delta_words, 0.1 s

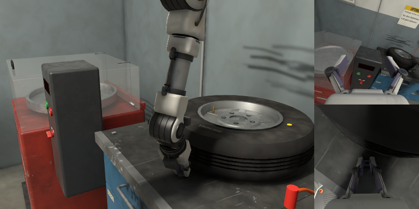R 70 448 726, 23 84 49, 91 0 -42, 17. L -651 70 1099, 82 7 57, 57 -19 -80, 96. Camera 471, 0 32 95, 100 0 0

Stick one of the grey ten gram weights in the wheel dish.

R up 2 tipaway 0 close 17 L right 0
